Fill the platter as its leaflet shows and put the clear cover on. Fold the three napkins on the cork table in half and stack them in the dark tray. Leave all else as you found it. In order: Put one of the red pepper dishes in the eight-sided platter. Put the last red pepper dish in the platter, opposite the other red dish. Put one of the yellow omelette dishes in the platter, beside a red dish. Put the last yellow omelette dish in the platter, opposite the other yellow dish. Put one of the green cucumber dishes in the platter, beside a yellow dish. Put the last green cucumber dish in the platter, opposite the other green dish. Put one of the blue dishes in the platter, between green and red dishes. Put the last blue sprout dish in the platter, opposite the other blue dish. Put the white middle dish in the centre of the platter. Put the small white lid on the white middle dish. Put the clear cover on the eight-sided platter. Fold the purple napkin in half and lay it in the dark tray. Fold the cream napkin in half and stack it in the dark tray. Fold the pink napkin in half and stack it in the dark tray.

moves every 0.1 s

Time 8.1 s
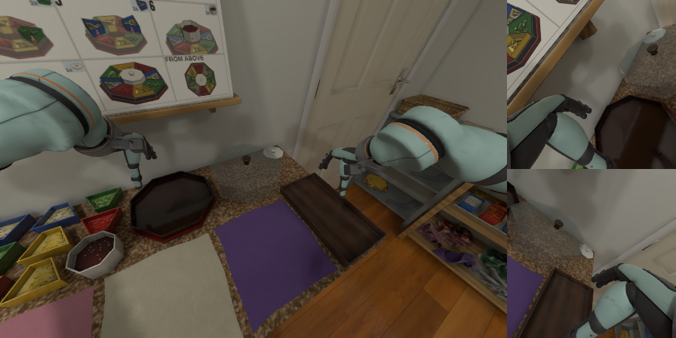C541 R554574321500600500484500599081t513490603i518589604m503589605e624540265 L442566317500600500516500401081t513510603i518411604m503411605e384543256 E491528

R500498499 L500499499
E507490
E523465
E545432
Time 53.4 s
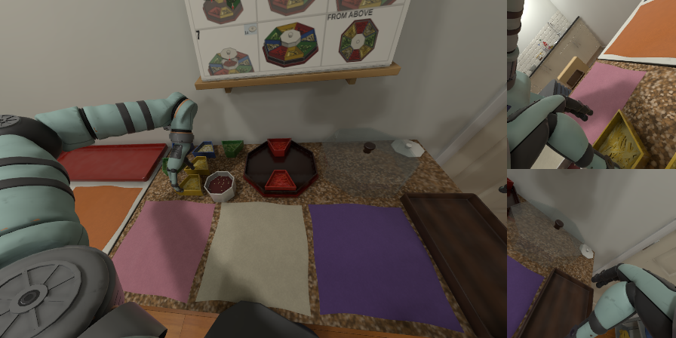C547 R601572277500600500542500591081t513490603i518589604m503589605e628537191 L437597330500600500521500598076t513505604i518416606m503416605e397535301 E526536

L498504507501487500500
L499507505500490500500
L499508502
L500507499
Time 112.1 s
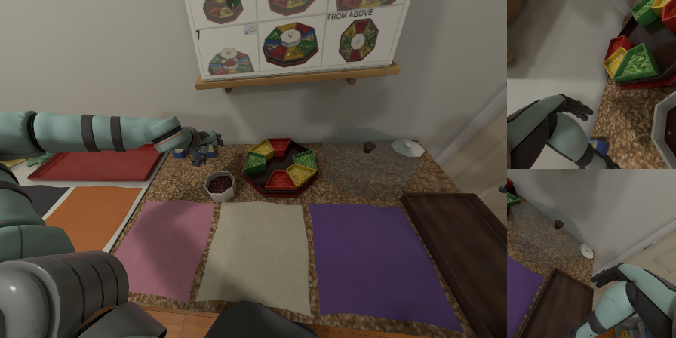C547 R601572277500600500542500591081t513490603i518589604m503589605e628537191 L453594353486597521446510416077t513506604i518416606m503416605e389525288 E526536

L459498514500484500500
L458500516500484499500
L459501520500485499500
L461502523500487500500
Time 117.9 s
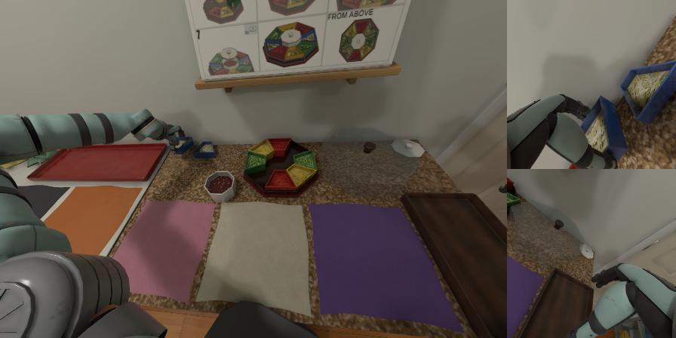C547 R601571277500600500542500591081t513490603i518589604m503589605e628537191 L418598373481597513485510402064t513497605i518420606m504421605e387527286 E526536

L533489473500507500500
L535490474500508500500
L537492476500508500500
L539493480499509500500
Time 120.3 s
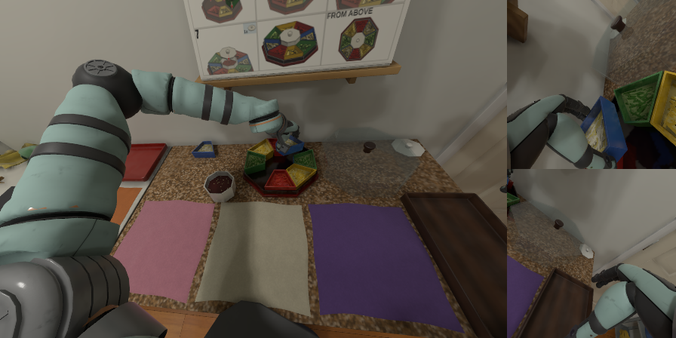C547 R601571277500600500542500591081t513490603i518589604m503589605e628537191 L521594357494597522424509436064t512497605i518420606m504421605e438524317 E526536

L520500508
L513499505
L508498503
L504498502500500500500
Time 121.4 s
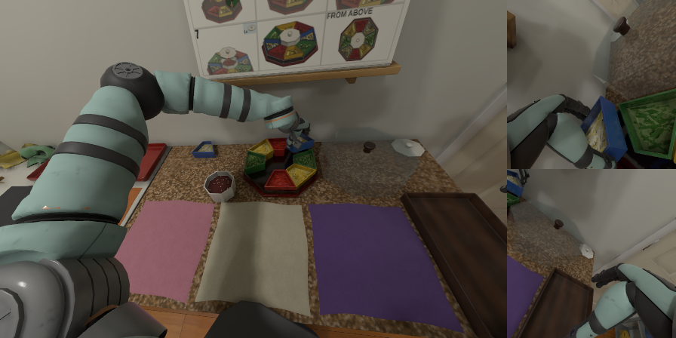C547 R601571277500600500542500591081t513490603i518589604m503589605e628537191 L528595361494597522423510437064t512497605i518420606m504421605e445526318 E526536

L498498499t501487500i500506501
hold
hold
L499499499
hold
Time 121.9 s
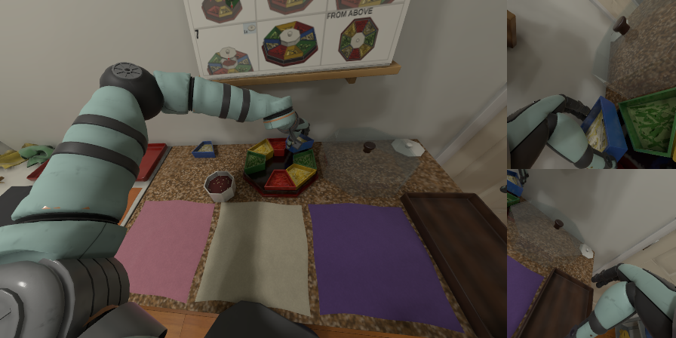C547 R601571277500600500542500591081t513490603i518589604m503589605e628537191 L528595361494597522423510437064t513497605i518420606m504421605e445526318 E526536

L499500499499500499500
L499502499499499499500
L499504500
L499504499
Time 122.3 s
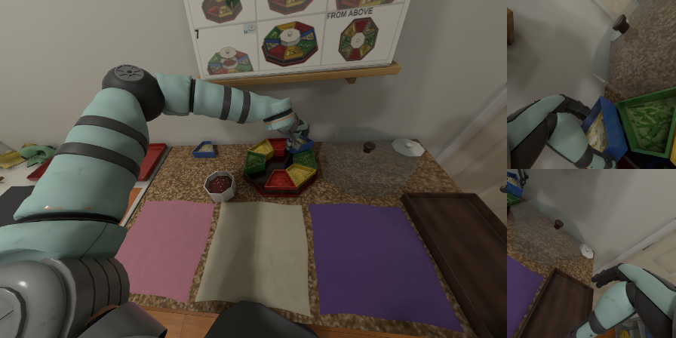C547 R601571277500600500542500591081t513490603i518589604m503589605e628537191 L528597361495598521423510437064t513497605i518420606m504421605e445527319 E526536

L499504499
L499505499
L499505499
L499504499
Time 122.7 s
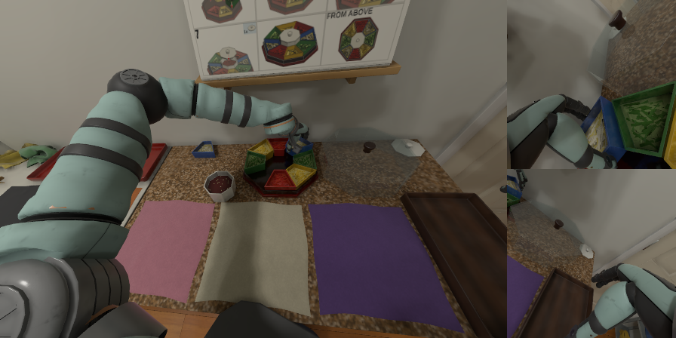C547 R601571277500600500542500591081t513490603i518589604m503589605e628537191 L528600361495598521423510436064t513497605i518420606m504421605e446529319 E526536

L499504499
L499505499
L499505499
L499504499
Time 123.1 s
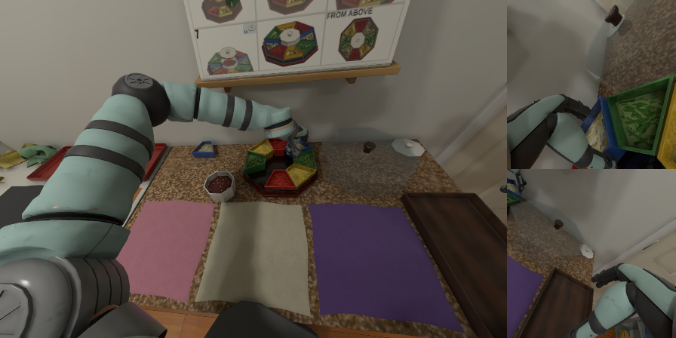C547 R601571277500600500542500591081t513490603i518589604m503589605e628537191 L528602361495598521423510436064t513497605i518420606m504421605e446531319 E526536

L499503499
L499502499
L499501499
L499500499
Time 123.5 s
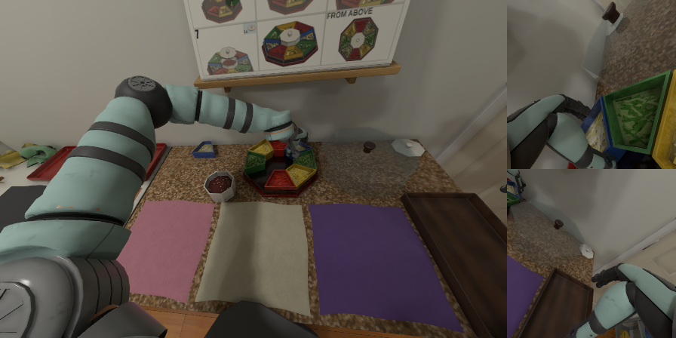C547 R601571277500600500542500591081t513490603i518589604m503589605e628537191 L528604361495598521423510436064t513497605i518420606m504421605e446532320 E526536

L499500499
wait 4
L499499499t501494500i500503500m500503500
Lt501500500i500501500m500501500
Lt500501500i500499500m500499500
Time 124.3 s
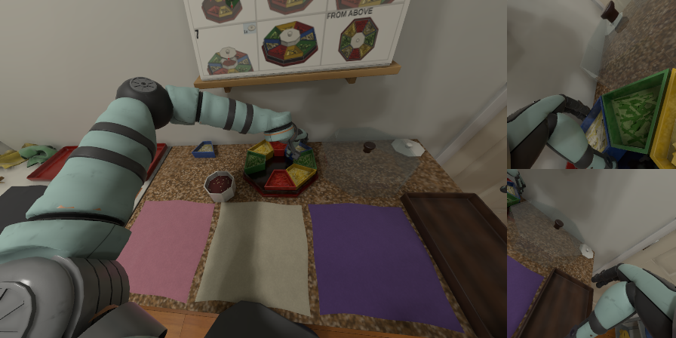C547 R601571277500600500542500591081t513490603i518589604m503589605e628537191 L528605361495598521423510436067t513499605i518418606m504420605e446532320 E526536

Lt500501500i500498500m500498500
Lt500502500i500498500m500497500
Lt500502500i500498500m500497500
Lt500502500i500498500
Lt500503500
Lt500504500
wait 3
L499497499t500498500m500502500
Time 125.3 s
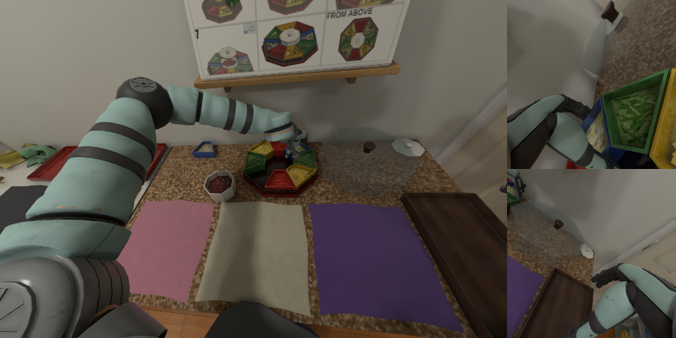C547 R601571277500600500542500591081t513490603i518589604m503589605e628537191 L528605361495598521423510436077t513505605i518415606m504416605e446532320 E526536

L499495499i500502500
L499492499
L499490499i500502500
L499487499t500496501i500499500m500502500
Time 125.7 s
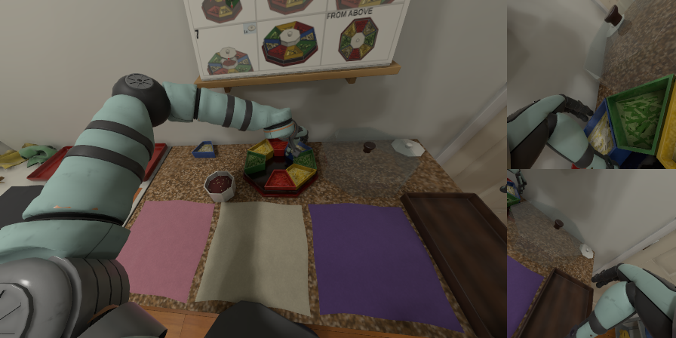C547 R601571277500600500542500591081t513490603i518589604m503589605e628537191 L528602361495598521423510436072t513503605i518418606m504418605e446531319 E526536

L497486498t500501500i500501500m500500499
L489486496499498500500t500501500m500499500
L479488494499496499500m500499500
L468491491499495499500
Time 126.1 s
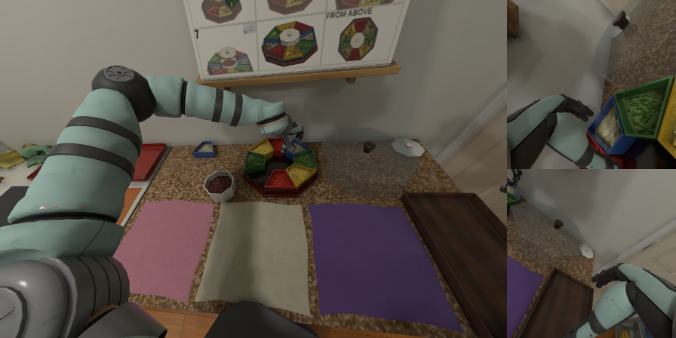C547 R601571277500600500542500591081t513490603i518589604m503589605e628537191 L522597359495598520426510434072t513503605i518419606m504418605e441527318 E526536

L459494489499493499500
L455495489499491499500e465491491
L454496491498491499500
L453497496498489499500
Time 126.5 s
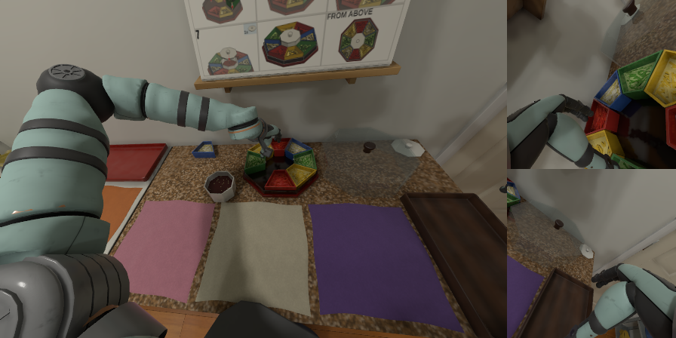C547 R601571277500600500542500591081t513490603i518589604m503589605e628537191 L503595355495598518435510424072t513503605i518419606m504418605e425524314 E526536

L452499501497487499500
L450499505496486498500
L450499508497485498500
L450499509497485498500
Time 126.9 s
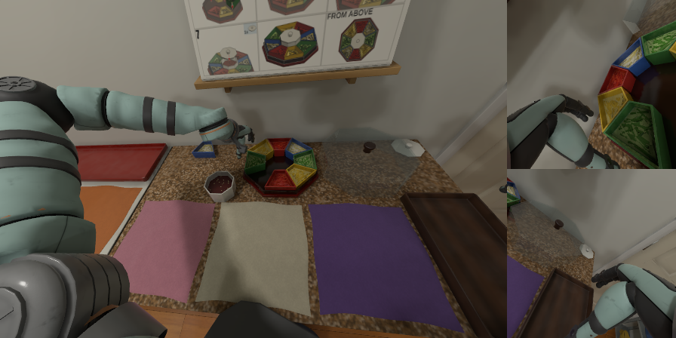C547 R601571277500600500542500591081t513490603i518589604m503589605e628537191 L481595357495599512454509412072t513503605i518419606m504418605e410524307 E526536

L450499509497485498500
L451499509497485498500
L452500510497485498500
L456500512498487498500
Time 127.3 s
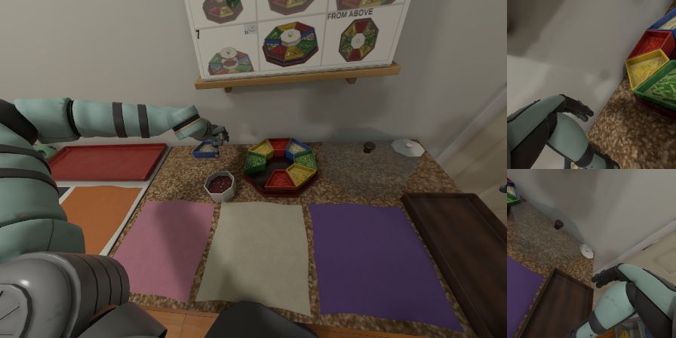C547 R601571277500600500542500591081t513490603i518589604m503589605e628537191 L462596361497600507472506404072t513503605i518419606m504418605e398525299 E526536

L461500514499489498500
L466501517499491498500
L471502520500492498500
L476502521500494499500e503500503
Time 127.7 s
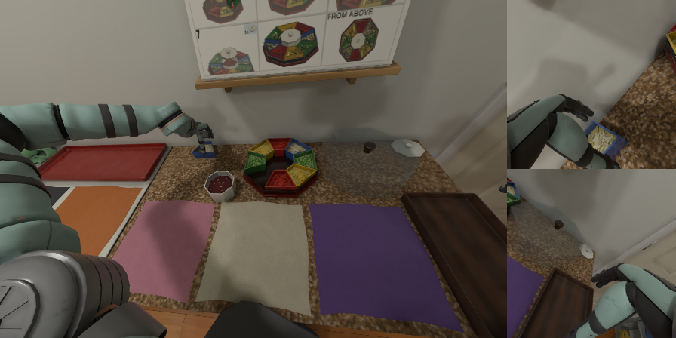C547 R601571277500600500542500591081t513490603i518589604m503589605e628537191 L446597370500600505488505401072t513503605i518419606m504418605e394526295 E526536

L480503519500496499500e505499505
L487505514500497499500
L492507507
L496506503
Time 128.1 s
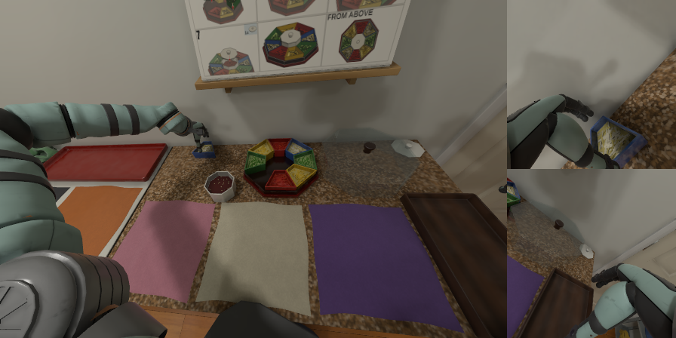C547 R601572277500600500542500591081t513490603i518589604m503589605e628537191 L441600376501600504491504400072t513503605i518419606m504418605e395527297 E526536

L498504502
L499502501
L500502501
hold
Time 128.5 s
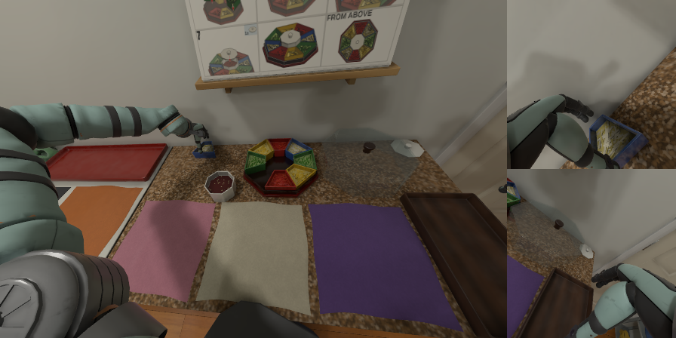C547 R601572277500600500542500591081t513490603i518589604m503589605e628538191 L440602377500600505491506401071t513503605i518419606m504420606e396528298 E526536

L500500501500500500500m500498500
hold
L500500500m499496500
Lm499496499
hold
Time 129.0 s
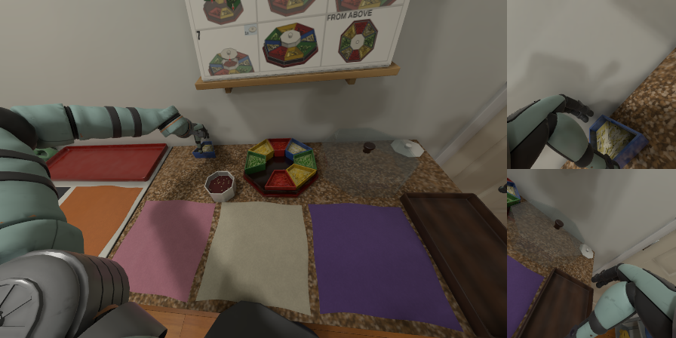C547 R601572277500600500542500591081t513490603i518589604m503589605e628538191 L440602377500600506492506401072t513503605i518419606m503419606e396528298 E526536

L499501500500500500500
L499504499502500500500
L499506499502500500500m500496499
L500506499
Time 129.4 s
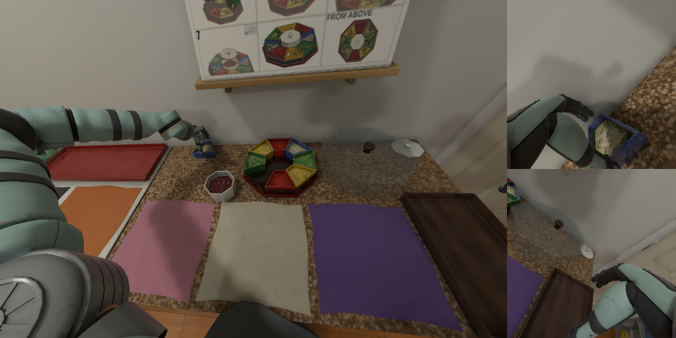C547 R601572277500600500542500591081t513490603i518589604m503589605e628538191 L440603377500600509492509401072t513503605i518419606m503418605e395528298 E526536

L500506499500500499500
L500506499m500498499
L500504500
L500502500
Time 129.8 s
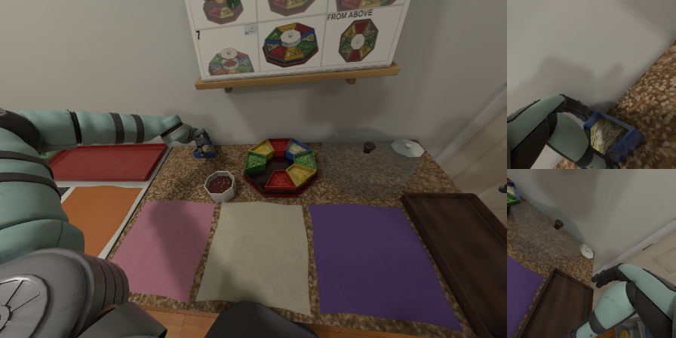C547 R601572277500600500542500591081t513490603i518589604m503589605e628538191 L440606376501600509492510401073t513503605i518418606m503418605e396529298 E526536

L500502500
Lm500498500
Li500500499
hold
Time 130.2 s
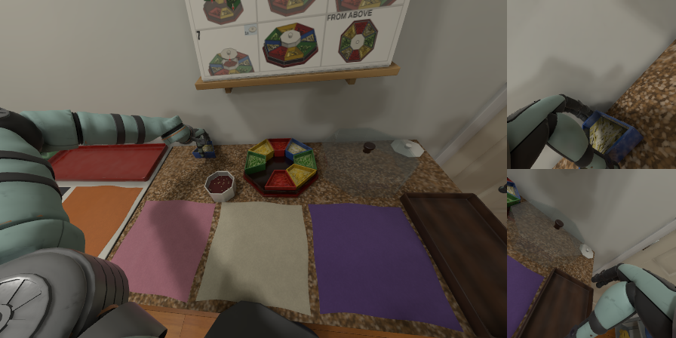C547 R601572277500600500542500591081t513490603i518589604m503589605e628538191 L440607377501599510492510401073t513503605i518418605m503418605e396529299 E526536

Li500501499
Lt500498500i500504500m500502501
Lt500496500i500508501m500505501
L500499499i500504501m500505500
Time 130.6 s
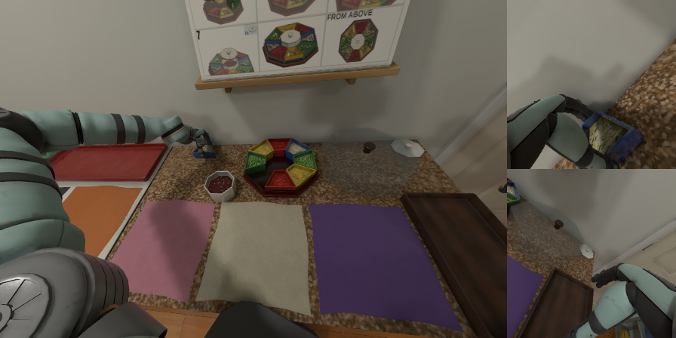C547 R601572277500600500542500591081t513490603i518589604m503589605e628538191 L440607377501600510492510401068t513501605i518421605m503420606e396529298 E526536

Lt500497500m500504500
Lt500499500i500502500m500500499
Lt500493501i500506501m500501500
Lt500488501i500509500m500503500
Lt500485501i500510500m500504500
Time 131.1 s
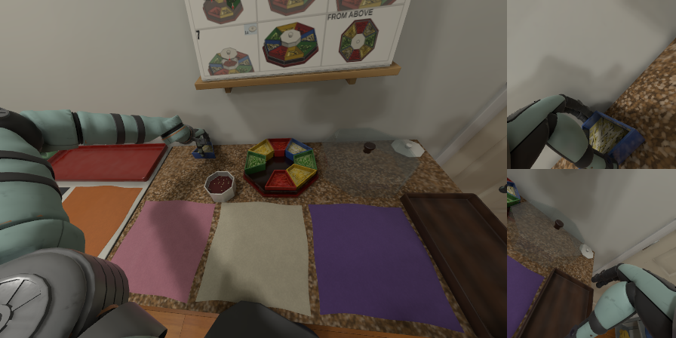C547 R601571277500600500542500591081t513490603i518589604m503589605e628537191 L440607376501600509492509401065t513500605i518423606m503422605e396529298 E526536

Lm500504500
Lm500504500
hold
hold
L501498499
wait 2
